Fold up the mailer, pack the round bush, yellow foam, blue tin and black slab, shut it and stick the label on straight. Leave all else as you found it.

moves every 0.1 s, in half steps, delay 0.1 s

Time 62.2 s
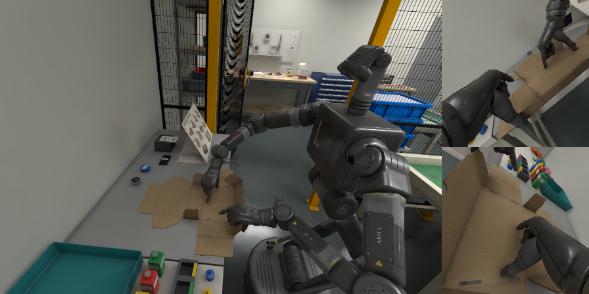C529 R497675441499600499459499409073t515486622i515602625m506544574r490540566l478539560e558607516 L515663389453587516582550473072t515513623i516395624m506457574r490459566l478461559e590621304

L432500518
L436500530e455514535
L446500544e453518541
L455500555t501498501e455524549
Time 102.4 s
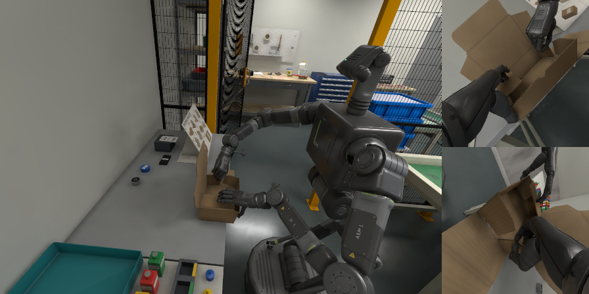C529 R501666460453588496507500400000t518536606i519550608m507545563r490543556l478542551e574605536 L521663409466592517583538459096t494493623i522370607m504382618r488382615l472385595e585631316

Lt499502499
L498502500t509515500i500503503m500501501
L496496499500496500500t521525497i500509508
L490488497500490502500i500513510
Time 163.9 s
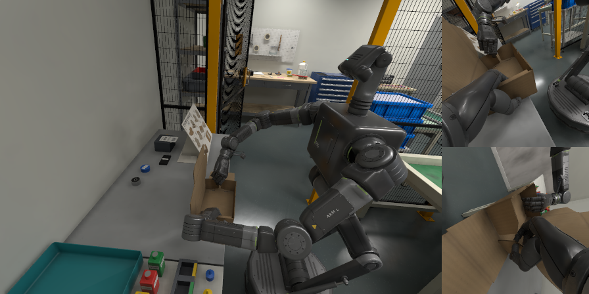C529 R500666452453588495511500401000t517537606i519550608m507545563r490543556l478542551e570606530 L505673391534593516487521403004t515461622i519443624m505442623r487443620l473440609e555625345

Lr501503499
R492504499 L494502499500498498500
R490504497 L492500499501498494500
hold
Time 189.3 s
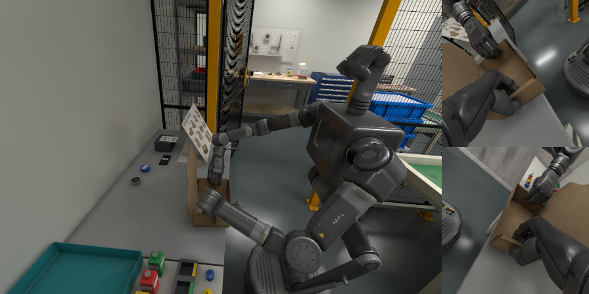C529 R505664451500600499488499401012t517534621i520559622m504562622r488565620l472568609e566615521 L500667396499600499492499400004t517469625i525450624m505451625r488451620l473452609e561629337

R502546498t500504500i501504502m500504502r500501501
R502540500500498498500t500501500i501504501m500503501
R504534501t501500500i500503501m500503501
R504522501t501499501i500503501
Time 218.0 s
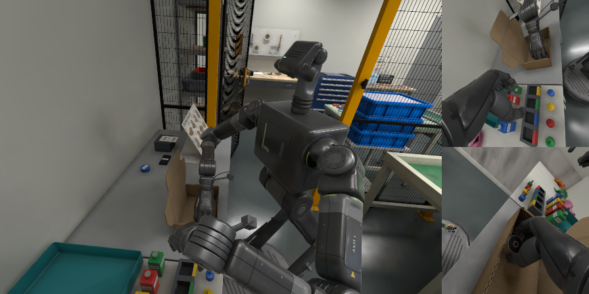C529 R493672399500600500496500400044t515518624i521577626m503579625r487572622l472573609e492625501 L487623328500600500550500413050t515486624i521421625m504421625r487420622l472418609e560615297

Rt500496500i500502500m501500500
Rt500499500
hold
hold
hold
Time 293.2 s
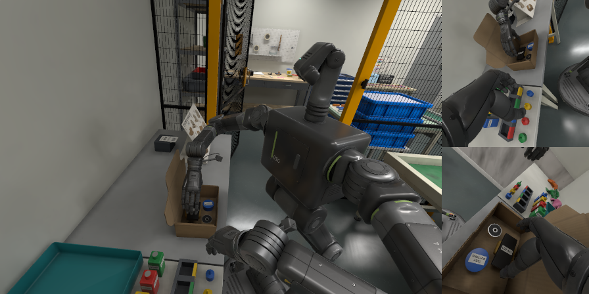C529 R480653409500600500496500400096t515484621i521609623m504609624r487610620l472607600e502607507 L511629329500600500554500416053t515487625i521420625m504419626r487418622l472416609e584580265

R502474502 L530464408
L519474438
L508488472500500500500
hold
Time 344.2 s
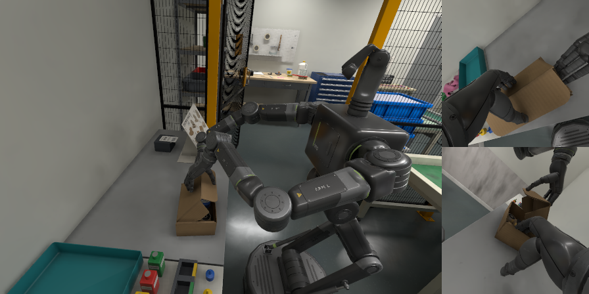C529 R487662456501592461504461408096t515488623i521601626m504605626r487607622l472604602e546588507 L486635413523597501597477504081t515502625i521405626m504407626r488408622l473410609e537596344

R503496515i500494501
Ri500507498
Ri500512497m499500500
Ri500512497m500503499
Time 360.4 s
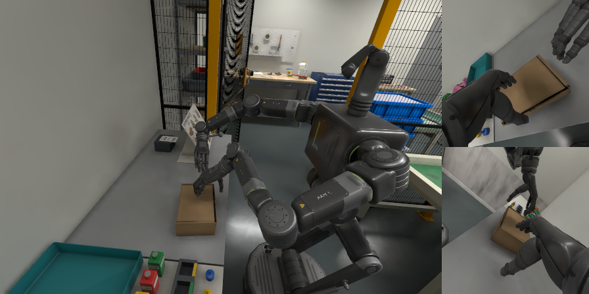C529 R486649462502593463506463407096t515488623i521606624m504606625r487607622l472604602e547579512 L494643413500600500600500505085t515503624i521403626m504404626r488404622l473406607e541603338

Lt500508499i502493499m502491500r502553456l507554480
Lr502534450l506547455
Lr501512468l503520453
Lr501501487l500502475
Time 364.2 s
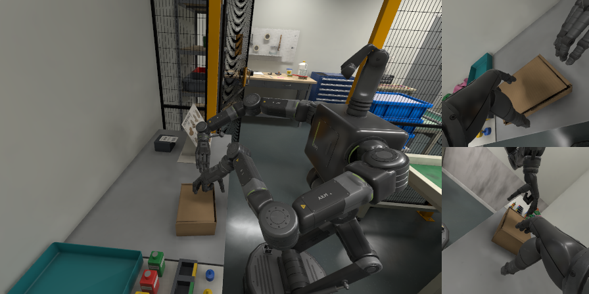C529 R491649460503593463505463407089t515496624i521600625m504601625r487601622l472601604e550576517 L494639407499600500600501503088t515504624i523402627m506399625r490460566l478461560e542600331

R597488465t500512500i500488500m500488500r500489500l500492504 L515468379501518509500t500488500i501506499m500513500e556480375
R596488467t500510500i500489500m500488500r500488500l500493503 L513482373502520511500t500487500i500507499m500513500e573480373
R592490469t500512500i500489500m500488500r500488500l500491502 L513486373502520511500t500486500i500511500m500512500e587474376
R592488469t500507500i500489500m500488500r500488500l500489501 L512484371502520511500t500487500i500511500m500512500
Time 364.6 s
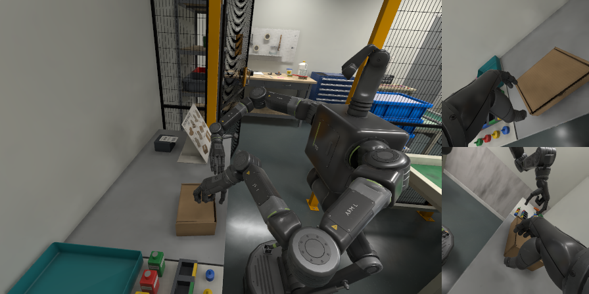C529 R510647454502593463505463407058t515512625i521585626m504586625r487586622l472590609e559571528 L496634383493600502599507491058t515487624i524413625m506415625r490460566l478461560e555596307

R589490471t500504500i500490500m500489500r500489500l500488500 L513484373502520511500t500490500i500512500m500512500
R561492480t500502500i500495500m500495500r500495500l500495500 L513484373502520511500t500493500i500512500m500512500
Rt500502500i500496500m500496500r500496500l500495500 L514484375502520511500t500499500i500510500m500505500
Rt500503500 L511484374502520513500t500498500m500504500
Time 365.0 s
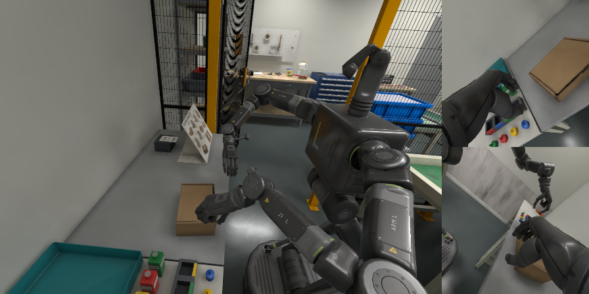C529 R522646450502593463505463407045t515516625i521576626m504576625r487577622l472580609e564569533 L498632362487599504597514479035t515478624i524427626m506428625r490460566l478461560e571591292

Rt500502500i500498500m500499500 L511486374503522512500t500497499
Rt501510498i500494499m500497499 L513486373502522511500t501487497i499505498m500507498r500500498l501500498
Rt500502500i500499500m500499500 L511484381502520511500t500498500i500502500m500501500r501500500l501500500
Ri500501500 L507486421501512509500t500493499i500505499m500504499r500500499l500500498
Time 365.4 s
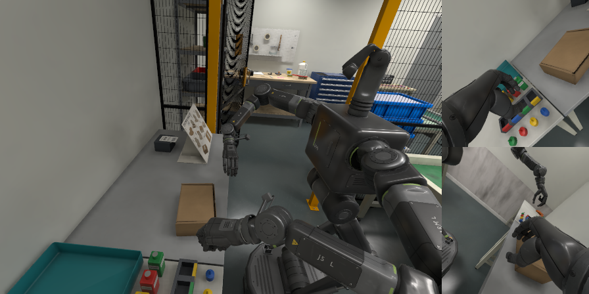C529 R521646450502593463505463407035t515522624i521571625m504573625r488575622l472577609e564569533 L500629338480598508592521466023t516471623i523433625m506433624r490460565l479461559e593581281

Rm500501500 L504492466t499506501i501498501m500498501r500500501l500500501
R501500502
Rt500499500
hold
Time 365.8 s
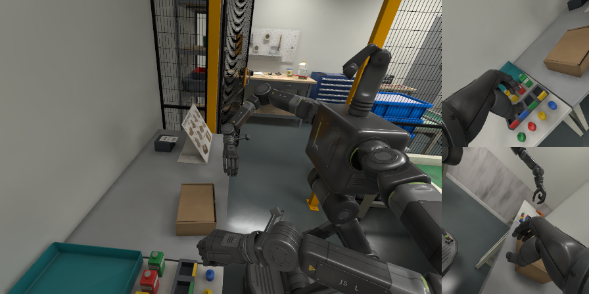C529 R522646450502593463505463407039t515520625i521574625m504574625r488575622l472577609e564569533 L500628331478597509590524463029t515475624i524432625m506431625r490460566l479461560e600577279

hold
hold
L501498504
L502498506
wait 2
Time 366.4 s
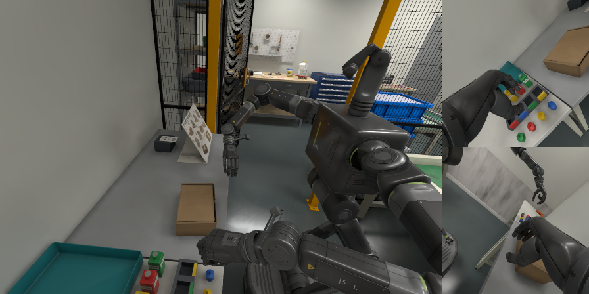C529 R522646450502593463505463407040t515519625i521574625m504574625r488575622l472577609e564569533 L500628331478597509590524463029t515476624i524431625m506431625r490460566l479461560e599577279

hold
hold
B503498494
B509496484
B517492472
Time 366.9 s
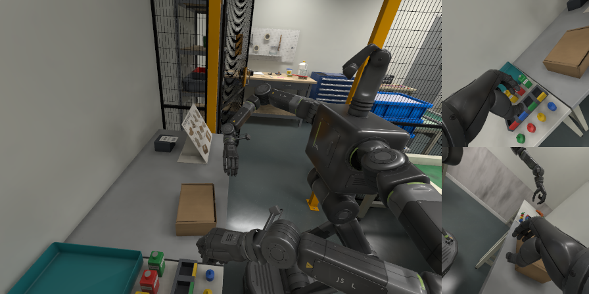C529 R522646452501593463504463407040t515519625i521574625m504574625r488575622l472577609e565569534 L498628334478597510589525461029t515476624i524431625m506431625r490460566l479461560e596577280

B524488462
L492500506 B530485451
B534482442
B539479434
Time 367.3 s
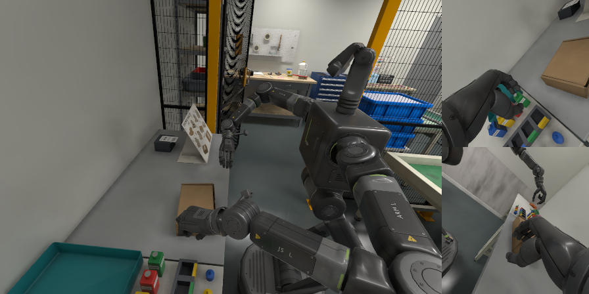C529 R515646472497593463491463408040t515519625i521574625m504574625r488575622l472577609e570569547 L476628358479597513583524450029t515476624i524431625m506431625r490460566l479461560e566577291

B543477429
B546475422
B547474420
B548473417
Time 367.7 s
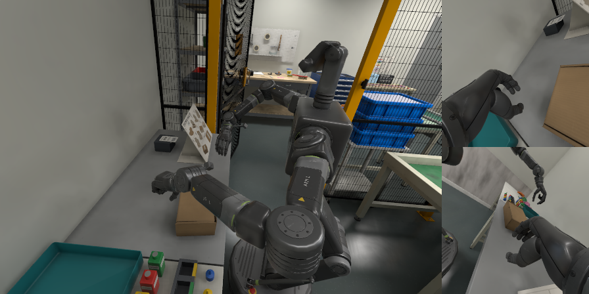C529 R513646504489593465471463412040t515519625i521574625m504574625r488575622l472577609e582569566 L449628402483597517570524433029t515476624i524431625m506431625r490460566l479461560e523577317

B548474418
B547474419
B545475424
B542477428
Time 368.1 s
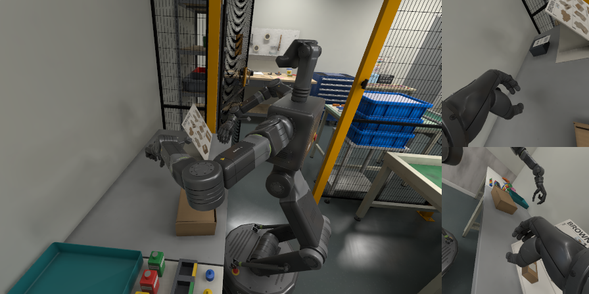C529 R516646535482593467454463420040t515519625i521574625m504574625r487575622l472577609e595569579 L433628448487597520555524420029t515476624i524431625m506431625r490460566l479461560e492577344

B538480435
B533483445
B528486454
B522489463
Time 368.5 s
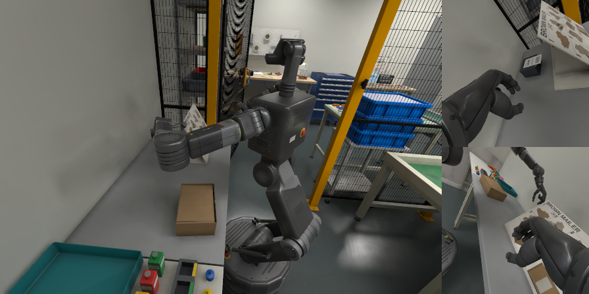C529 R525646561476593471440463429040t515519625i521574625m504574625r488575622l472577609e611569591 L428628490490597522540524411029t515476624i524431625m506431625r490460566l479461560e466577379

B515492474
B508496486
hold
hold
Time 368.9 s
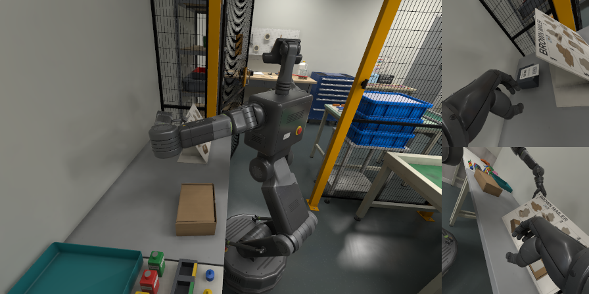C529 R530646570474593473436463433040t515519625i521574625m504574625r488575622l472577609e619569594 L428628505492597522533524409029t515476624i524431625m506431625r490460566l479461560e457577396

hold
hold
hold
hold
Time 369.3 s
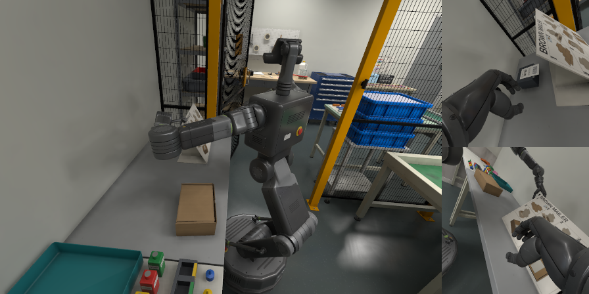C529 R529646569474593473436463433040t515519625i521574625m504574625r488575622l472577609e619569594 L428628504492597523534524409029t515476624i524431625m506431625r490460566l479461560e457577396

hold
hold
hold
E507500
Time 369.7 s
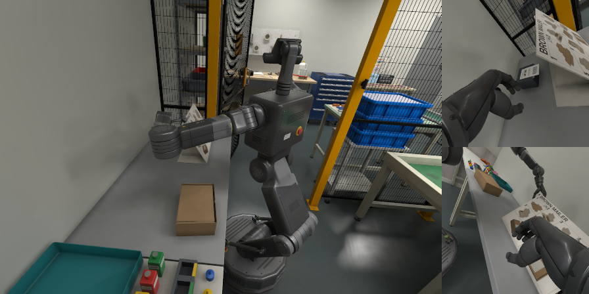C529 R529646569474593473436463433040t515519625i521574625m504574625r488575622l472577609e619569594 L428628505492597523534524409029t515476624i524431625m506431625r490460566l479461560e457577396

E526501
E555502
E588503
E618504
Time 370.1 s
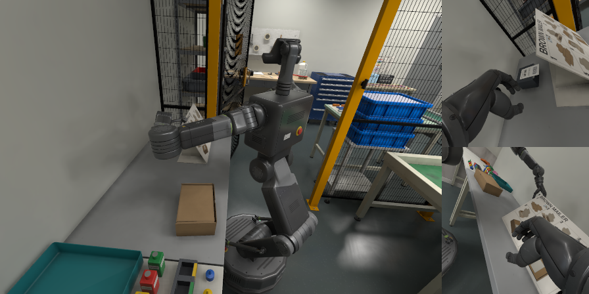C529 R529646569474593473436463433040t515519625i521574625m504574625r488575622l472577609e619569594 L428628505492597523534524409029t515476624i524431625m506431625r490460566l479461560e457577396

E642505
E657506
E662506
E657506
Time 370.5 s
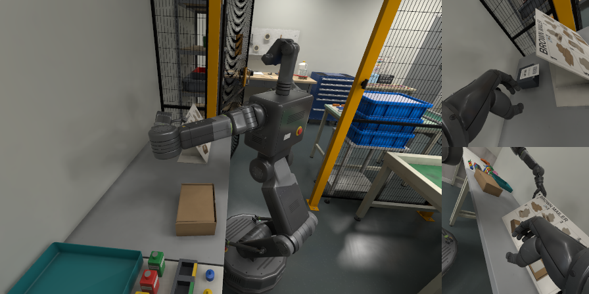C529 R529646569474593473436463433040t515519625i521574625m504574625r488575622l472577609e619569594 L428628505492597523534524409029t515476624i524431625m506431625r490460566l479461560e457577396

E642505
E618504
E587503
E552502
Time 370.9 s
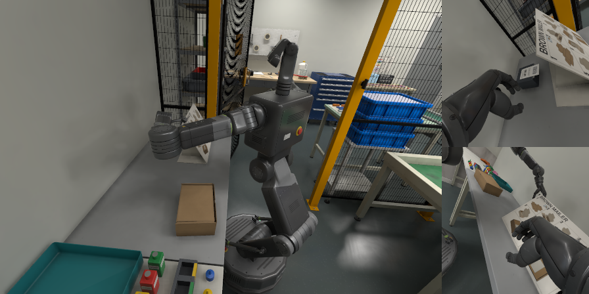C529 R529646569474593473436463433040t515519625i521574625m504574625r488575622l472577609e619569594 L428628504492597523534524409029t515476624i524431625m506431625r490460566l479461560e457577396

hold
hold
hold
hold
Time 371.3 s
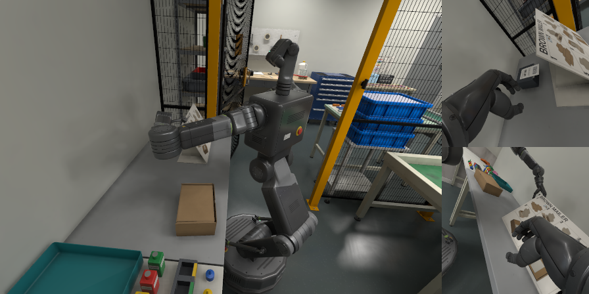C529 R529646569474593473436463433040t515519625i521574625m504574625r488575622l472577609e619569594 L428628504492597523534524409029t515476624i524431625m506431625r490460566l479461560e457577396

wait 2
L502510512512504502500
L504524522524506506500
L504534530532508508500
L504534530532508508500
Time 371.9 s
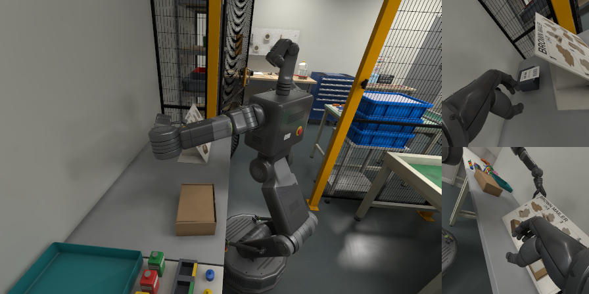C529 R529646569474593473436463433040t515519625i521574625m504574625r488575622l472577609e619569594 L428631508490594532531534411030t515476624i524431625m506431625r490460566l479461560e457578396

L504532528530508506500
L506530528530508506500
L506528528528510506500
L506530526528510506500
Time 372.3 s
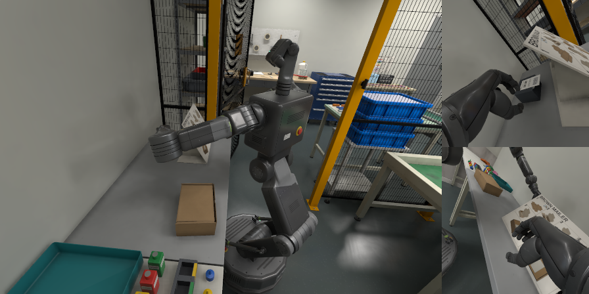C529 R529646569474593473436463433040t515519625i521574625m504574625r488575622l472577609e619569594 L428637514489585551524553418030t515476624i524431625m506431625r490460566l479461560e456586398

L502530526528508508500
L502534526530506508500e526598514
L500534528532508506500e526594522
L502536530532508506500e526588532
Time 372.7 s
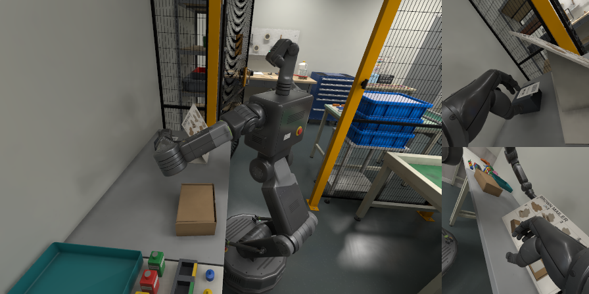C529 R529646569474593473436463433040t515519625i521574625m504574625r488575622l472577609e619569594 L429642519488575565517566427030t515476624i524431625m506431625r490460566l479461560e459599400

L504536532532508508500e524582540
L504536532532508508500e523576546
L504536532532508508500
L502534532532508506500
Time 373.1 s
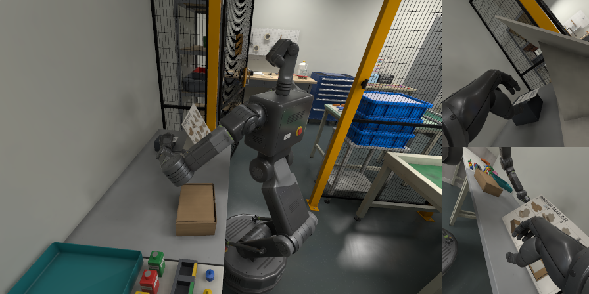C529 R529646569474593473436463433040t515519625i521574625m504574625r488575622l472577609e619569594 L429650526490557582509582444030t515476624i524431625m506431625r490460566l479461560e465618409

L504528528526508506500
L504516516
hold
hold
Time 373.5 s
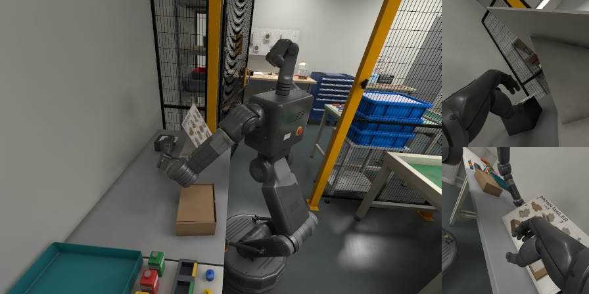C529 R529646569474593473436463433040t515519625i521574625m504574625r488575622l472577609e619569594 L429654531492544589504590456030t515476624i524431625m506431625r490460566l479461560e467625417

hold
hold
hold
L500498500502500500500
hold
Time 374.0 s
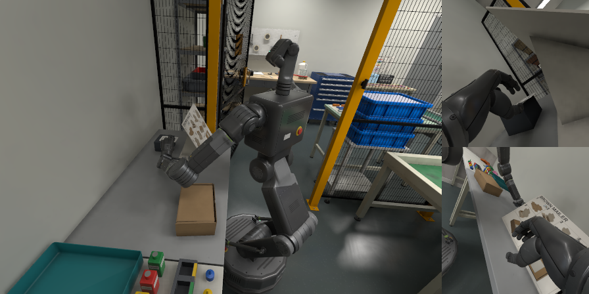C529 R529646569474593473436463433040t515519625i521574625m504574625r488575622l472577609e619569594 L429654531491544589504590456030t515476624i524431625m506431625r490460566l479461560e467625417

hold
L500496500
hold
hold
L502506518
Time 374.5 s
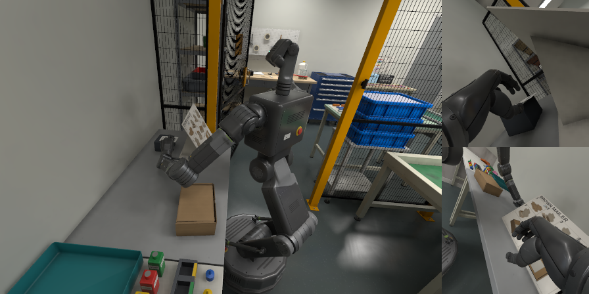C529 R529646569474593473436463433040t515519625i521574625m504574625r488575622l472577609e619569594 L429654531492543590504590457030t515476624i524431625m506431625r490460566l479461560e467625417

L502512538
L501518552
L499516552
L499510548
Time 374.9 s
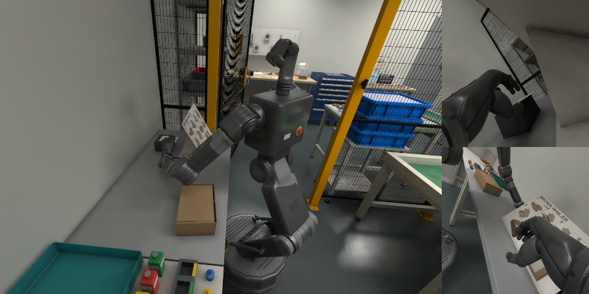C529 R529646569474593473436463433040t515519625i521574625m504574625r488575622l472577609e619569594 L429657538492543590504590457030t515476624i524431625m506431625r490460566l479461560e467627423

L502504542
L502500536
L504500532
L504500530
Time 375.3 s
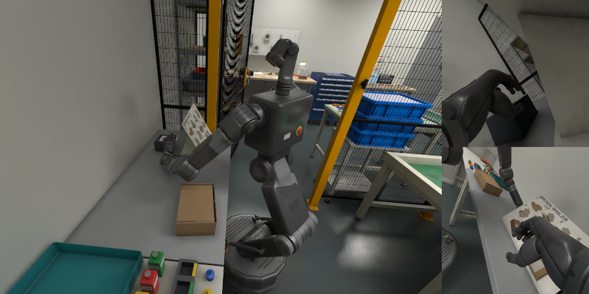C529 R529646569474593473436463433040t515519625i521574625m504574625r488575622l472577609e619569594 L429658547492543590504590457030t515476624i524431625m506431625r490460566l479461560e467629432

L504500526
L504500516
L502498506
hold
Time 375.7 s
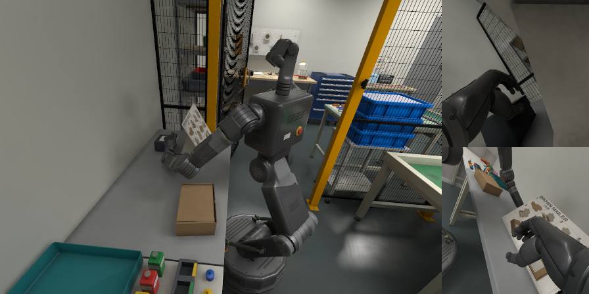C529 R529646570474593473436463433040t515519625i521574625m504574625r488575622l472577609e619569594 L429659551492543590504590457030t515476624i524431625m506431625r490460566l479461560e467630437

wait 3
Lt500498500i500503500m500502500
Lt500496500i500506500m500505500
L502498498
Lt500497501i500506500m500505500
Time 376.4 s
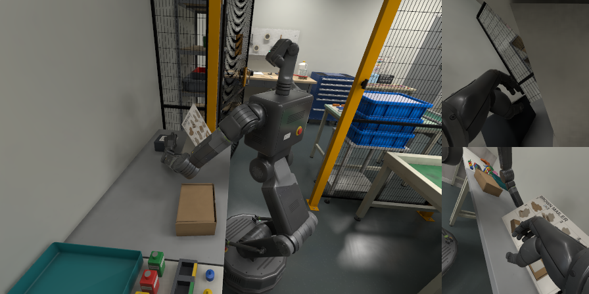C529 R529646570474593473436463433040t515519625i521574625m504574625r488575622l472577609e619569594 L429659551492543590504590457024t515473624i524435626m506434625r490460566l479461560e467630437

Lt500497501i500506500m500505500
Lt500496500i500506500m500505500
Lt500495500i499506500m500505500
Lt500494500i499506500m500505500
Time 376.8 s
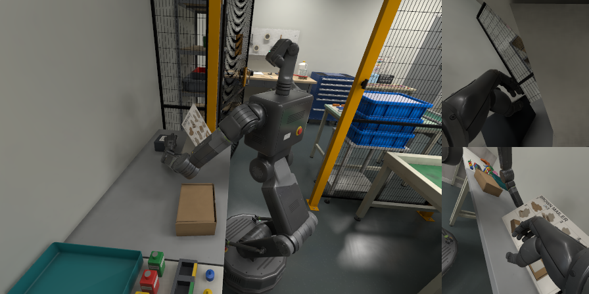C529 R529646569474593473436463433040t515519625i521574625m504574625r488575622l472577609e619569594 L429659551492543590504590457013t515469625i524442626m506440625r490460566l479461560e467630437

Lt500495500i500506500m500505500
Lt500494500i500505500m500505500
Lt500494500m500505500
Lt500495500m500504500
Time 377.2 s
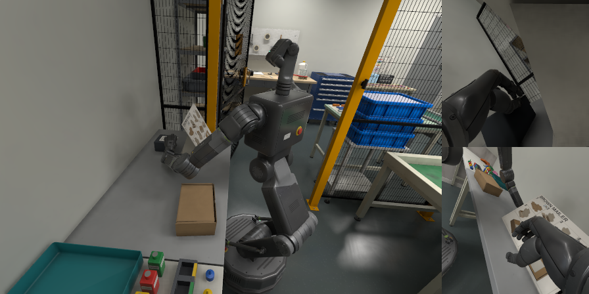C529 R529646569474593473436463433040t515519625i521574625m504574625r488575622l472577609e619569594 L429659551492543590504590457000t515462625i524448626m506447626r490460566l479461560e467630437

Lt500498499i500503499m500501499
L500500500t501493497i499506498m500503498r500500499l500500499
Lt501488495i498508497m500505497r500500497l500500497
Lt502485495i497509497m499507497l501500497
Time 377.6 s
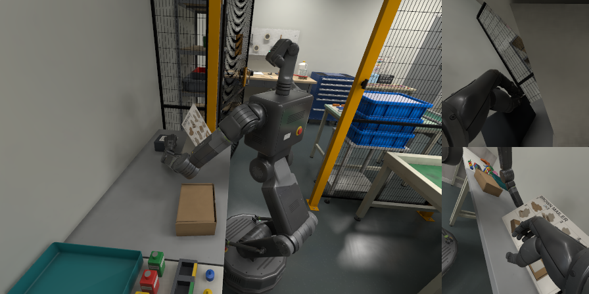C529 R529646569474593473436463433040t515519625i521574625m504574625r488575622l472577609e619569594 L429659551492543590504590457000t515461624i524450626m506447625r490460565l478461559e467630437

L500502498r500500497
Lr500500497l501499498
Lm500506496l501500498
Lr500500497l500500498
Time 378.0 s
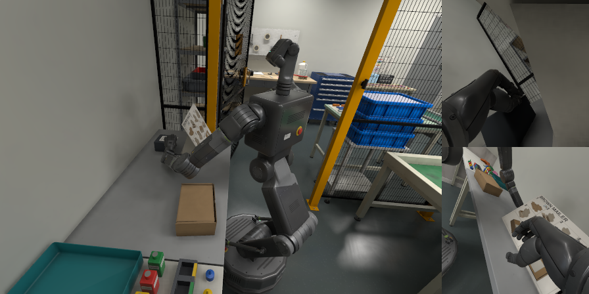C529 R530646569474593473436463433040t515519625i521574625m504574625r488575622l472577609e619569594 L429659551492543590504590457000t515460624i524450626m506448625r490460561l479460556e467630437

Lr500500497l500500498
Lt501487495l500500498
hold
Lr500499498l500499498
hold
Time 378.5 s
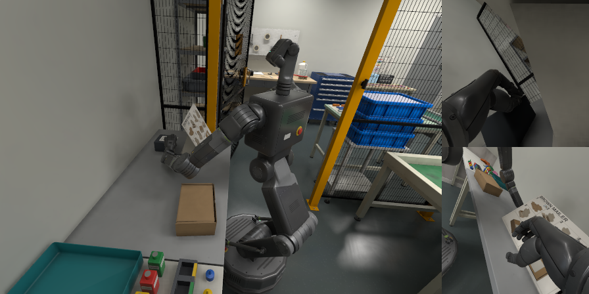C529 R529646569474593473436463433040t515519625i521574625m504574625r488575622l472577609e619569594 L429659551492543590504590457000t515460624i524450626m506448625r490459557l478459552e467630437

hold
L500490498r500499499l500499499
L500478498
L496462498
L492452498i498506498r499498499
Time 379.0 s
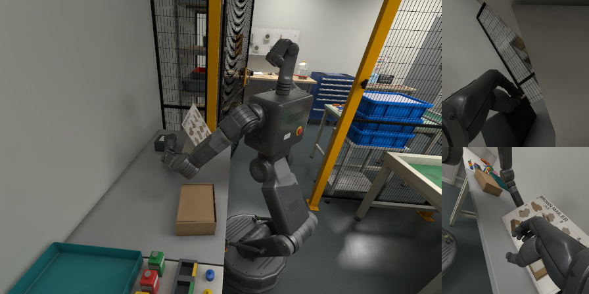C529 R529646570474593473436463433040t515519625i521574625m504574625r488575622l472577609e619569594 L429656551491544590504590457000t514460624i524451625m506448625r490459556l478458551e466629436

L486444500500500500500
L480440500
L476436500
L474432498
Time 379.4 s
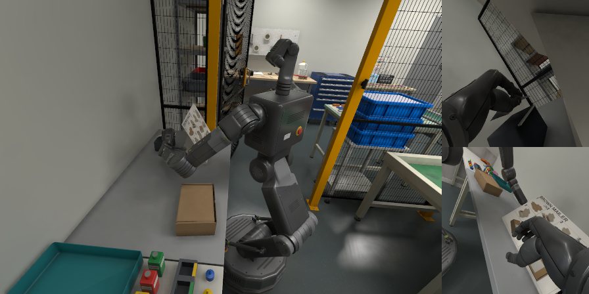C529 R529646569474593473436463433040t515519625i521574625m504574625r488575622l472577609e619569594 L425645551491544590504590456000t514460624i523451625m506448625r490457556l478458551e463624433

L478426488
L484426478
L494448480
L498474490
